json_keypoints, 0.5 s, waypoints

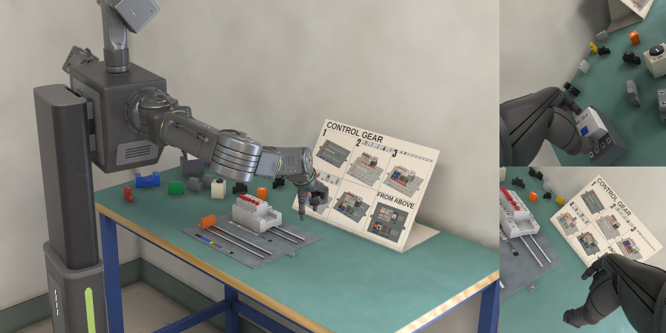R 432 -330 151, 0 0 -100, 90 44 0, 37, tips 13 5 104, 13 73 105, 5 36 62, -8 34 55, -17 33 50. L 453 396 92, 0 0 -100, -97 26 0, 22, tips 13 -15 104, 12 -62 105, 5 -37 60, -8 -34 53, -18 -33 48. Base. Camera -640 -1828 973, 48 80 -35, 86 -51 -1
{"right": {"points": [431.7, -329.5, 270.8, 406.1, -342.2, 150.9, 456.9, -317.3, 150.8], "thumb": [12.8, 5.4, 104.5], "index": [13.0, 72.6, 105.4], "middle": [5.2, 36.5, 62.4], "ring": [-8.0, 34.1, 55.3], "little": [-17.5, 32.7, 49.9]}, "left": {"points": [452.3, 395.6, 211.5, 432.8, 401.3, 91.5, 472.9, 390.5, 91.6], "thumb": [12.7, -15.0, 104.4], "index": [11.7, -61.6, 105.0], "middle": [5.1, -36.6, 59.8], "ring": [-8.2, -33.7, 53.2], "little": [-17.5, -32.8, 48.2]}, "base": [0.0, 0.0, 0.000]}

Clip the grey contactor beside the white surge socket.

{"right": {"points": [431.0, -330.1, 271.0, 405.1, -342.7, 151.1, 456.4, -317.6, 151.0], "thumb": [12.8, 5.7, 104.5], "index": [13.0, 72.3, 105.4], "middle": [5.2, 36.5, 62.5], "ring": [-8.1, 34.1, 55.0], "little": [-18.1, 32.7, 49.1]}, "left": {"points": [454.9, 293.7, 305.4, 442.0, 295.8, 185.4, 467.8, 291.3, 185.4], "thumb": [15.6, -41.7, 96.6], "index": [16.2, -35.8, 97.1], "middle": [5.1, -36.7, 56.2], "ring": [-8.2, -33.7, 50.3], "little": [-17.4, -32.9, 45.5]}, "base": [0.1, 0.0, 0.000]}
